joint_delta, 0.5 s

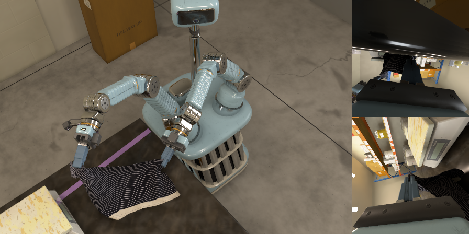R joints 31 -9 -26 52 7 44 -112, 265 -744 1127, 61 -76 -24, -17 17 -97, 3. L joints -86 51 -33 64 53 16 -40, 341 -472 934, 36 -90 -24, 93 37 0, 2. Torso joints 244. Camera 1017 -846 2250, -50 33 -80, 62 78 -6

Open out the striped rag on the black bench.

R449525538479458429347501 L501500501500500500499501
